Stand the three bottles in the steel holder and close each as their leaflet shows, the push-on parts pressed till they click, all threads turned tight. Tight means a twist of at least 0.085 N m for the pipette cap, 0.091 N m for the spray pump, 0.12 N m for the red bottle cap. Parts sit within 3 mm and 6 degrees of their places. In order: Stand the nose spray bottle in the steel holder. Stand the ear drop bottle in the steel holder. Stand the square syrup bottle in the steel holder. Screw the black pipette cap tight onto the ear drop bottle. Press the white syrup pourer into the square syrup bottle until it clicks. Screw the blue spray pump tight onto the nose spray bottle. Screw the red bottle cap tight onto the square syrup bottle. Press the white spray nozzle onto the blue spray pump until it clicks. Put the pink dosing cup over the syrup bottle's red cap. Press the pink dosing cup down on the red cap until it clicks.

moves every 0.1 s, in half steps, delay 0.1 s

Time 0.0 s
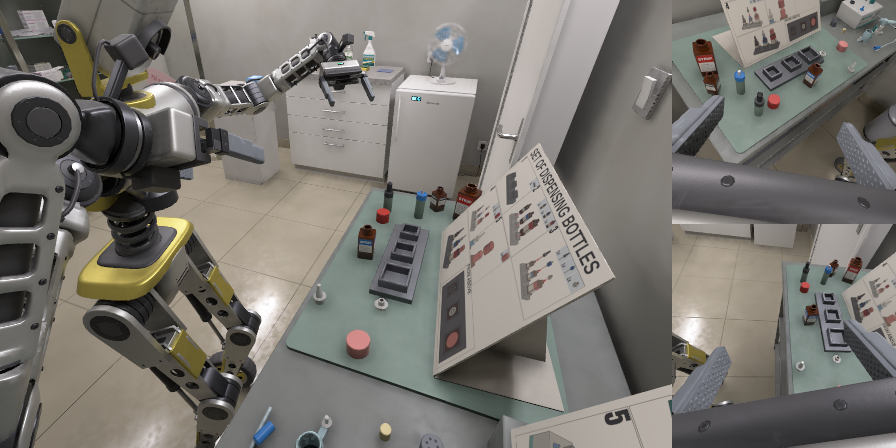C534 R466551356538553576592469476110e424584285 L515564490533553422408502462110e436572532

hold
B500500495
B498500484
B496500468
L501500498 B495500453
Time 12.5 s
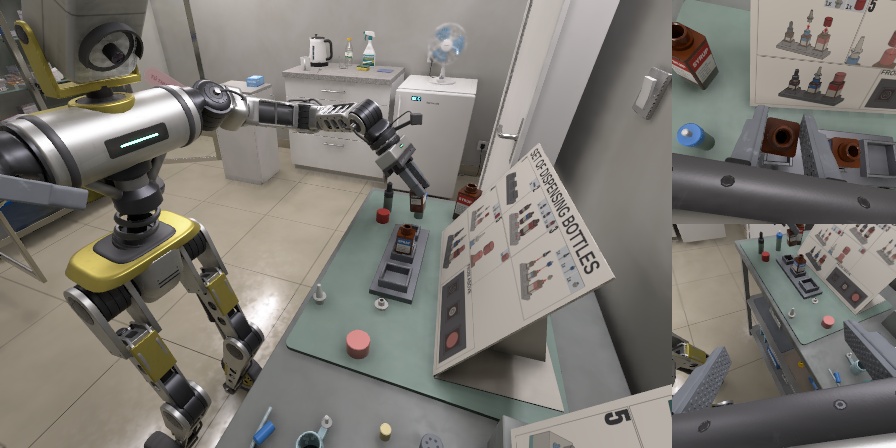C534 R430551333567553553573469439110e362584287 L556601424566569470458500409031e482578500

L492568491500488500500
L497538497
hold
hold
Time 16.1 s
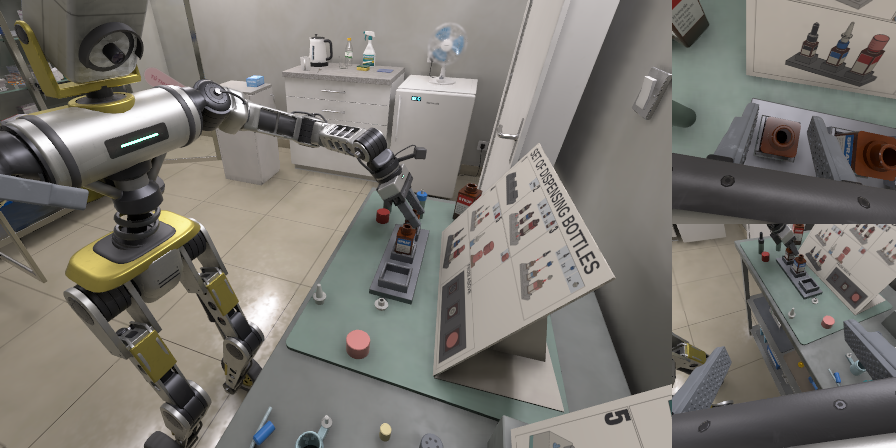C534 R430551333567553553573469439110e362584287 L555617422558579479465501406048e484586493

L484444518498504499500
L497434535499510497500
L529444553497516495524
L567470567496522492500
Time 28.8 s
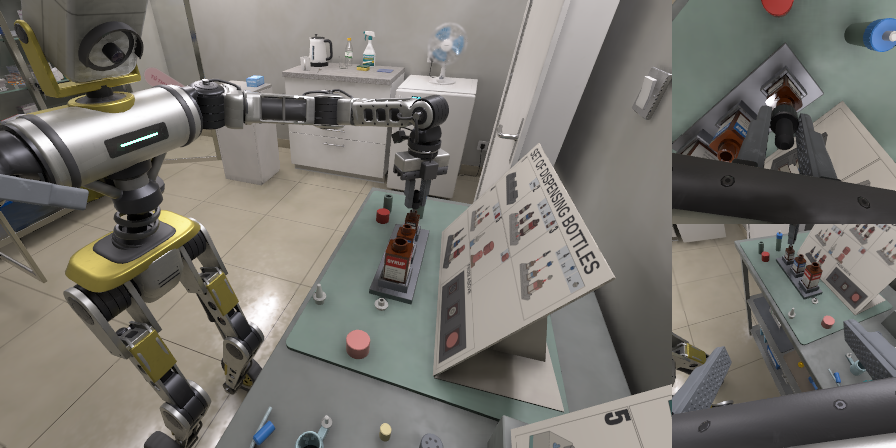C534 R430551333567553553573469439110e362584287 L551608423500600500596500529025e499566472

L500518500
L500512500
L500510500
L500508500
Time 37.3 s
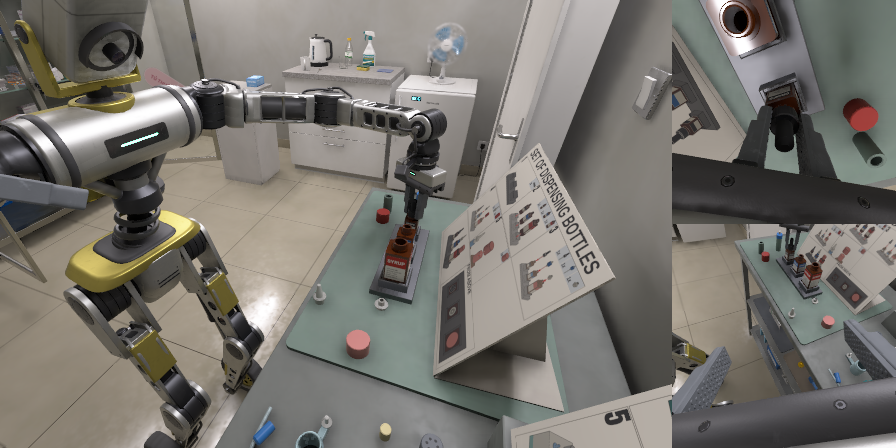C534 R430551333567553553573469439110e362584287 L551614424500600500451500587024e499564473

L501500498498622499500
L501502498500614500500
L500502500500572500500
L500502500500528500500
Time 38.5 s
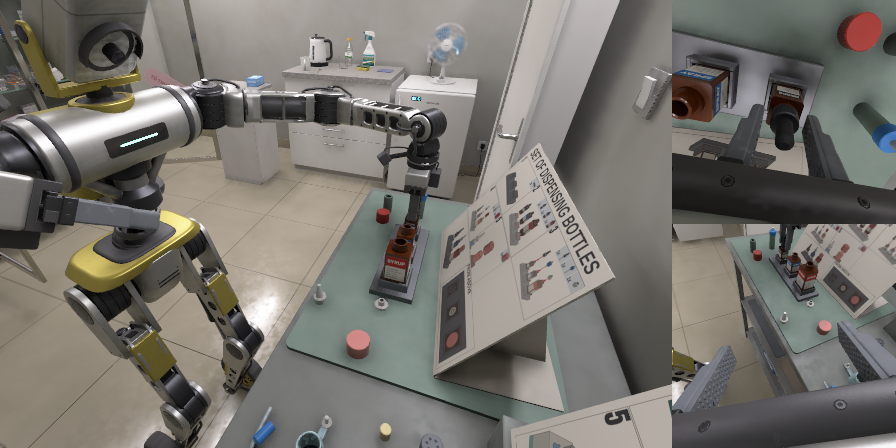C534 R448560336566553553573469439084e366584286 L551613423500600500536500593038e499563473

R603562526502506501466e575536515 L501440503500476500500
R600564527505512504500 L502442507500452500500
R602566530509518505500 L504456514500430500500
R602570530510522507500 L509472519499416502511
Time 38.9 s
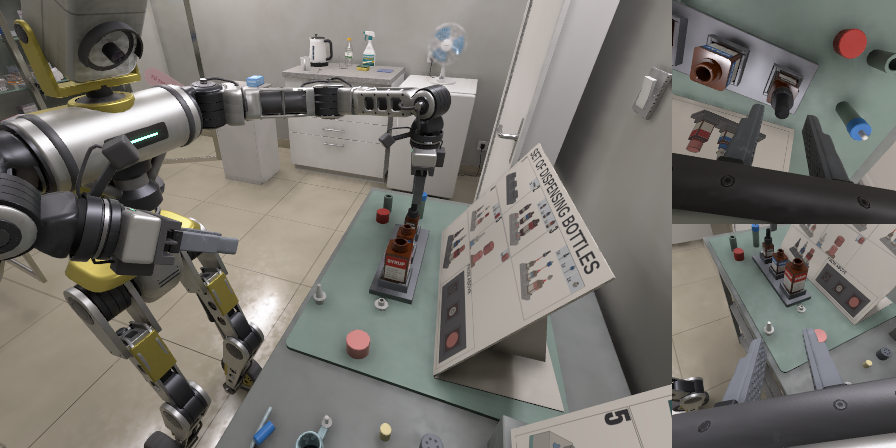C534 R470574341568553551570472434036e381591289 L552601424501600500512500599038e500559473

R599570531512524508500 L511482524499410502500
R596570534512526508500 L511488526500408500500
R592574535512528508500 L510494528501408498500
R590576539515528507500 L510500528500408500500
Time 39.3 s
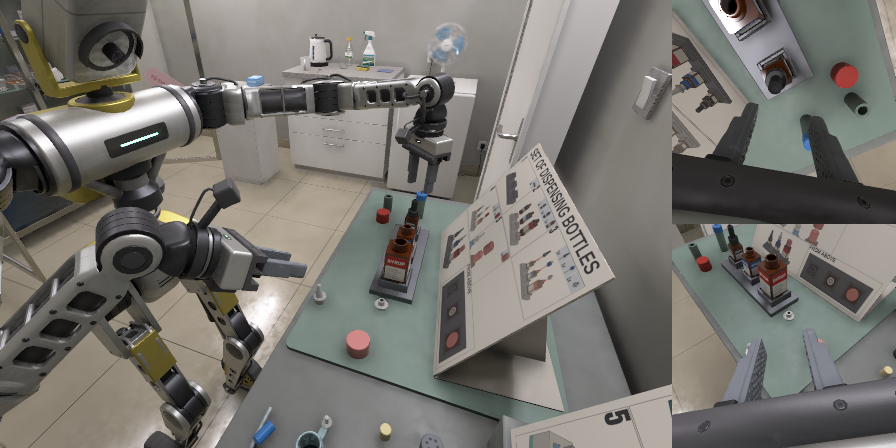C534 R491589348573553543559483421036e395599297 L554598430500600500447500585049e499557474

R587578542515528507500 L509502526500410500500
R585578543513526506500 L509504524500410500500
R576576545511524506500 L509504524500408500500
R563574545511520506500 L511506524500408500500
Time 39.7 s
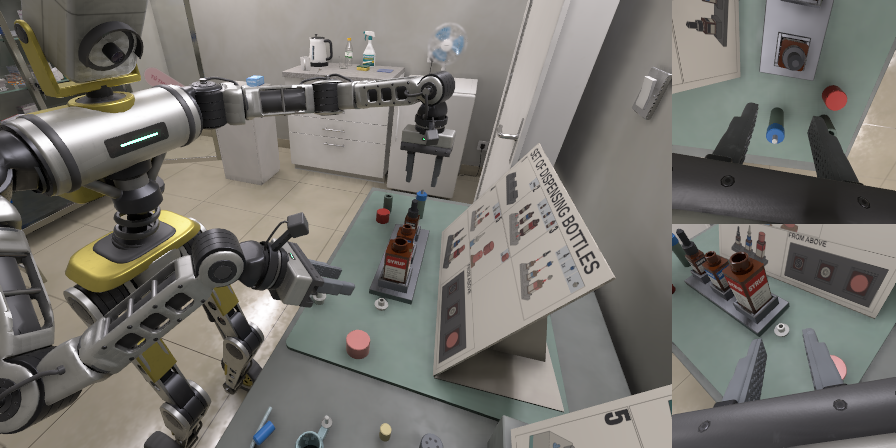C534 R510606357578553534543494410036e406608311 L556598435500600500405500533049e499558476

R548564540510514503500 L509508524500408500500
R535550530506510502500 L509508524500410500500
R518528516502506501500 L509510524500410500500
R506510506 L509510524500408500500
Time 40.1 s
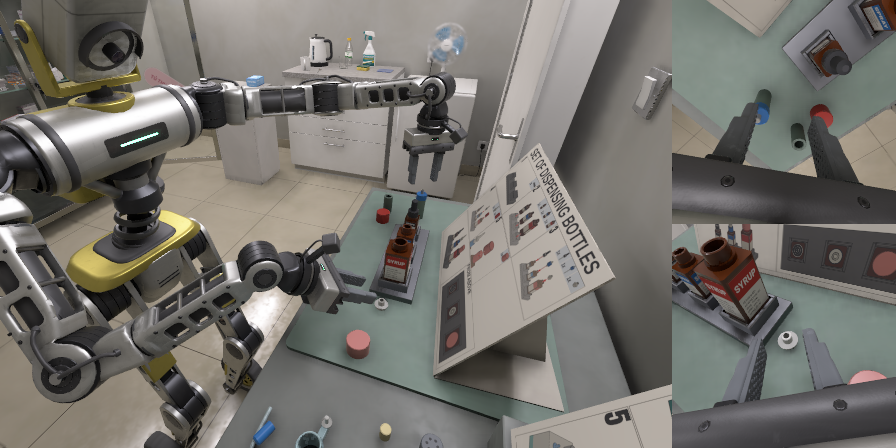C534 R520618364580553529535500406036e412613323 L558600440500600500406500466049e498559478

L509512524500408500500
L511514524500410500500
L511518526500414500500
L509518524500422500500e495502509
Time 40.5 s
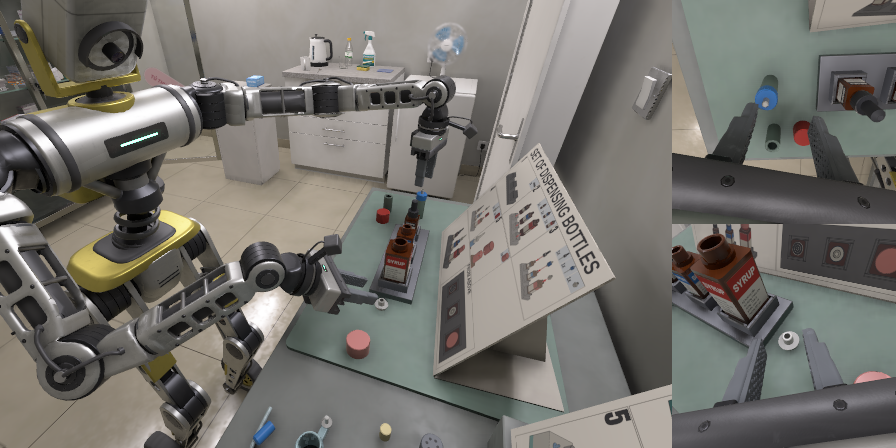C534 R520619364580553529534500406036e412613324 L561603446500600500449500414049e498560479

L508516521501436498500e500500506
L506514514501452498500e501500504
L502510507500474500500e499504502
L501504503e500502500
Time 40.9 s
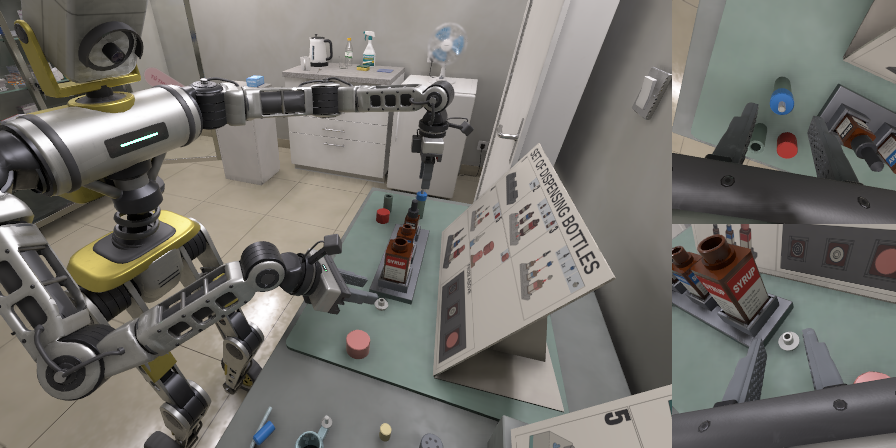C534 R520619364580553529534500406036e412613324 L562606450500600500490500401049e497560480

hold
hold
R511514504
R525528508
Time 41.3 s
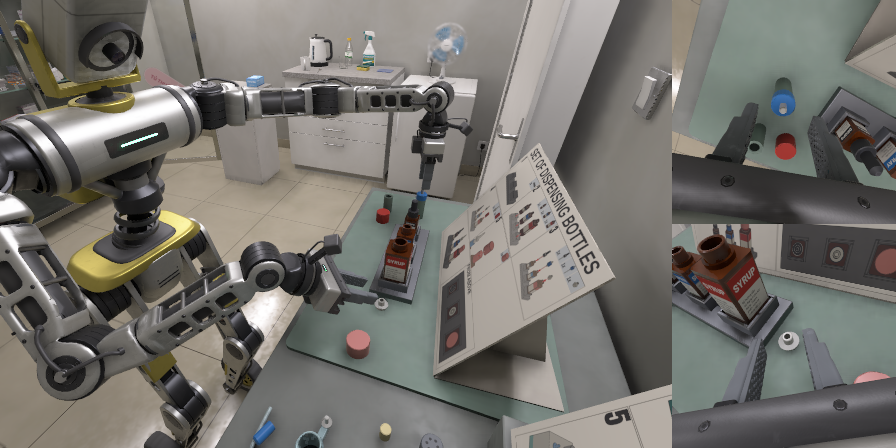C534 R520619364580553529534500406036e413613324 L562606450500600500491500400049e497561480

R531534510 L500500500
R528532511
R520526509
R513516504500500500464
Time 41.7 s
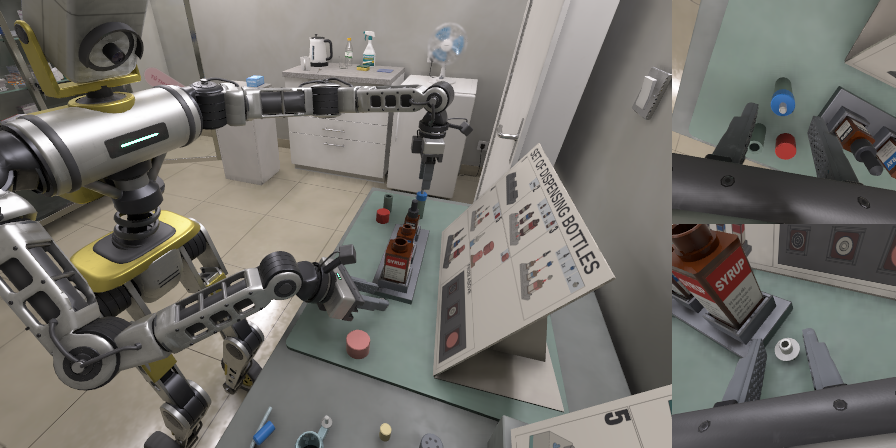C534 R526626366580553529534500406036e416613327 L562606450500600500490500400049e497561480

R508508502
hold
hold
hold
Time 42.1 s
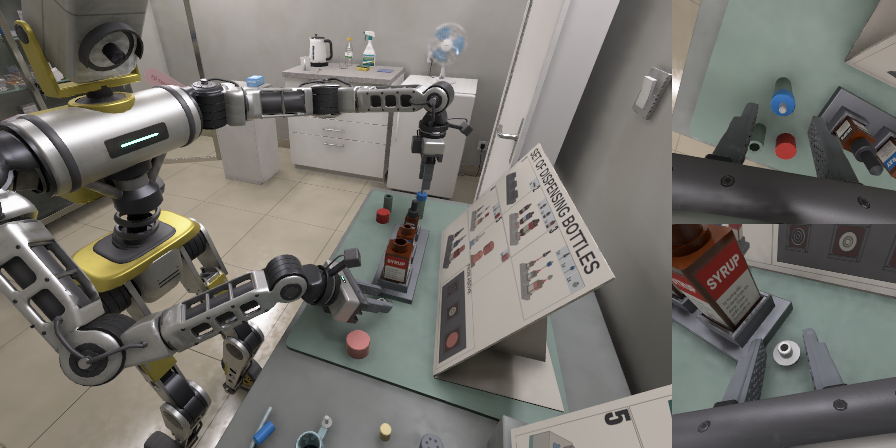C534 R528627367580553529534500406036e417613329 L562606450500600500490500400049e497561480

hold
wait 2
R500496500
R500474500
R501446503500496500500
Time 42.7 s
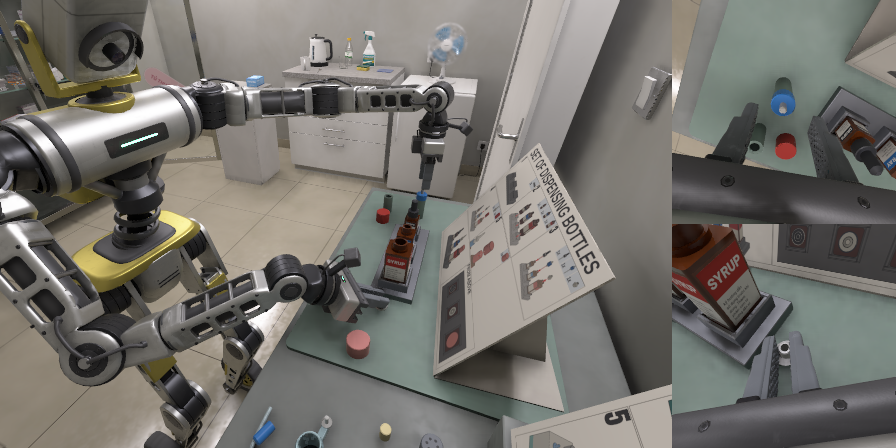C534 R528627367580553529534500406012e417613329 L562606450500600500490500400049e497561480

R505418512500488500500
R508398521500480500500
R515388532500472500500
R522388545500468500500e563432507
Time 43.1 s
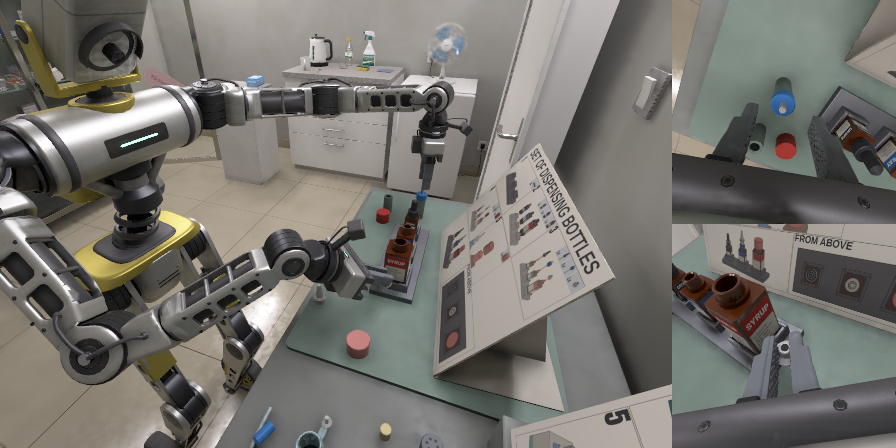C534 R529611369577553535542499409012e423606326 L562606450500600500490500400049e497561480

R529406555500470500500
R531436560500476500500
R524484543500484500500
R514524523500490500500
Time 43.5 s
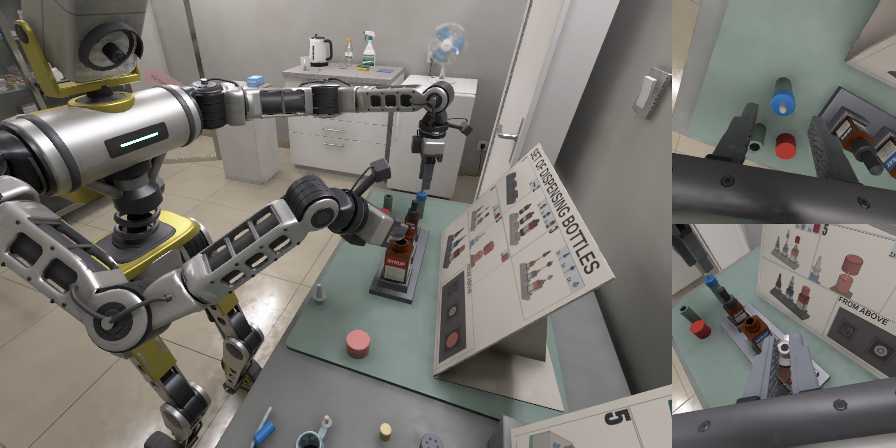C534 R535591380568553551560500420012e436592329 L562606450500600500490500400049e497561480

R506528508
hold
hold
R500500500
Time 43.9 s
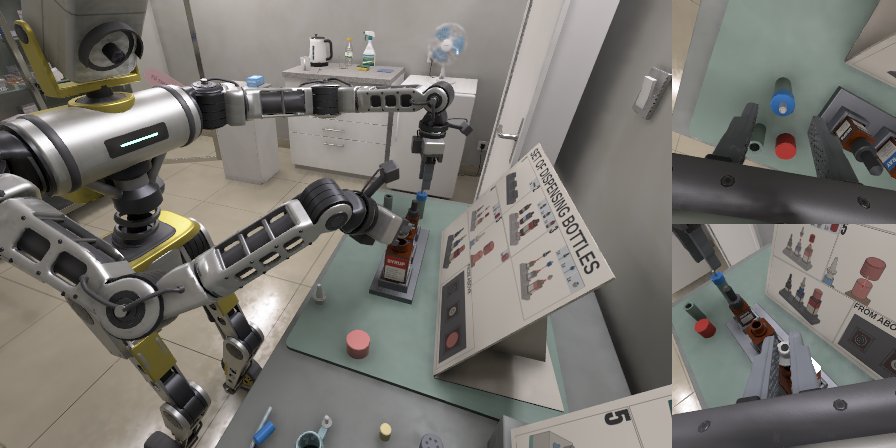C534 R536594383565553554564500423012e437592332 L562606450500600500490500400049e497561480

R500502500
R501506498
R501512498
R501514498
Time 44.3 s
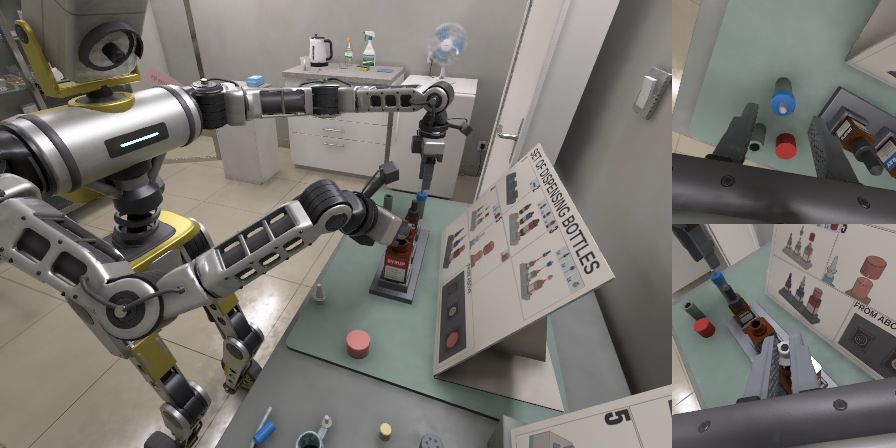C534 R537595383566553554564500423012e437592332 L562606450500600500490500400049e497561480

R500512500
R500510500
R500510500
R500510500
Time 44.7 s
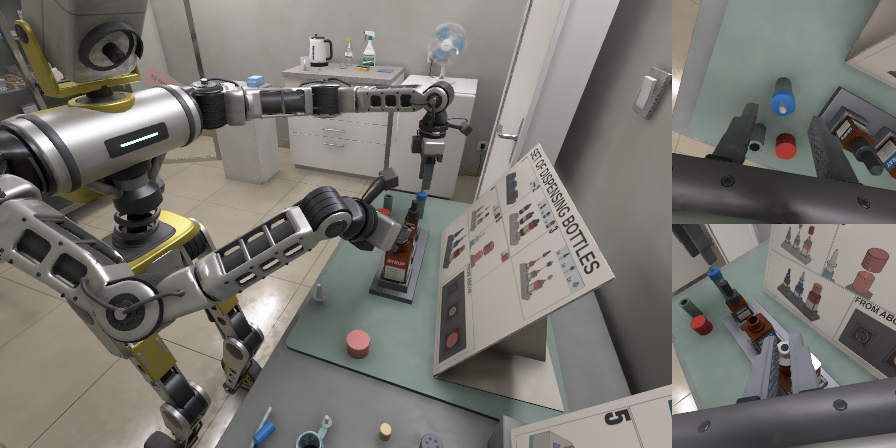C534 R537598383566553554564500423012e436593332 L562606450500600500490500400049e497561480

R500512500
R500516500
R500520500
R500528500
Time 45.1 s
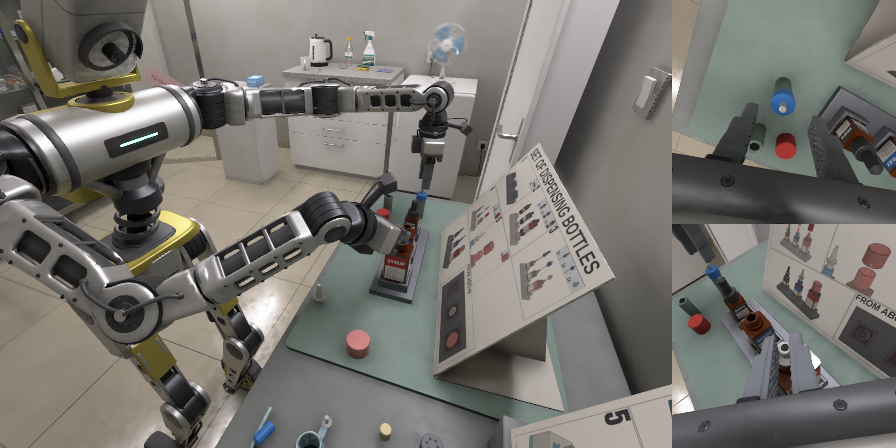C534 R537599383566552554563499423012e436594332 L562606450500600500490500400049e497561480

R500534500
R500538500
R500538500
R500538500
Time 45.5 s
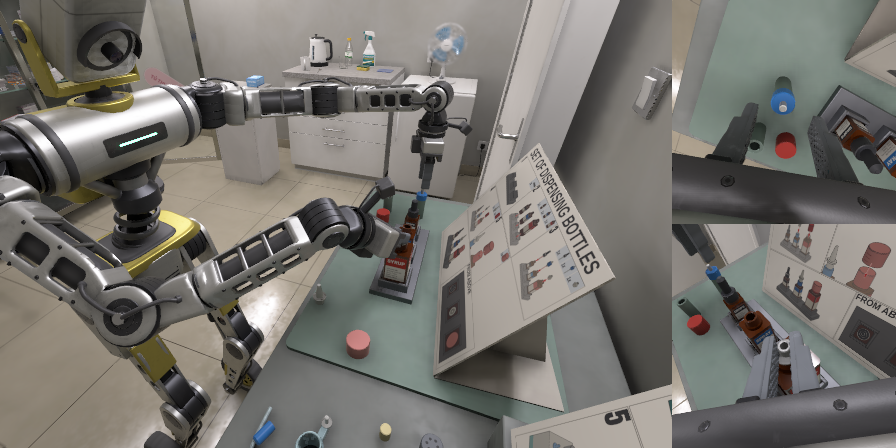C534 R537600383567550555564499423012e435596332 L562606450501600500490500400049e497561480

R502536501
R500524500
R500508500
R500498500
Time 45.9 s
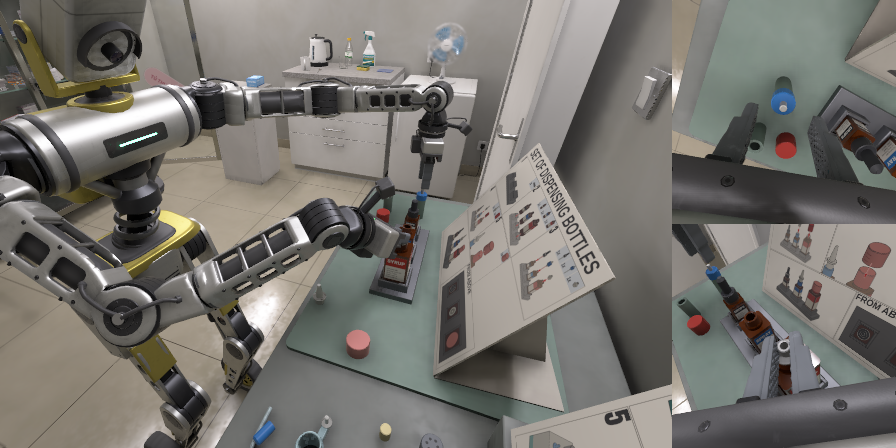C534 R537600383567551554564499423012e435596332 L562606450500600500490500400049e497561480

R500488500
hold
R500492500
hold
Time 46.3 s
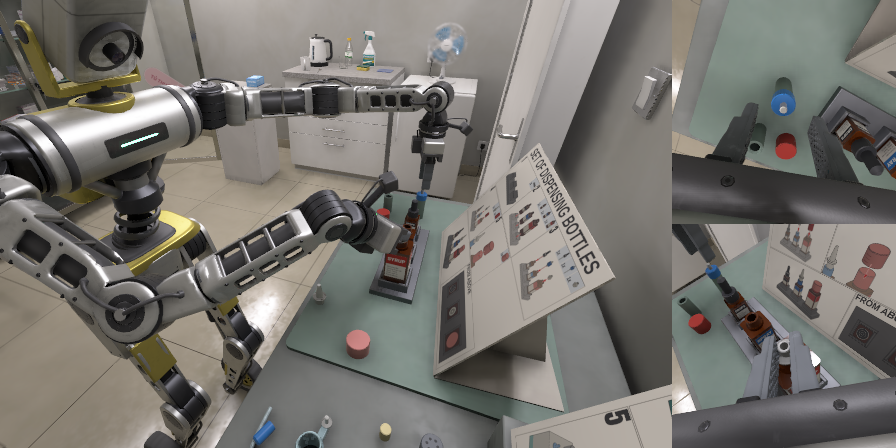C534 R537599383565553554564500423012e436594332 L562606450500600500490500400049e497561480

hold
R500504500 L500520500
R500508500 L500538500
R500510500 L499546502
R500504500500500500517 L500542500
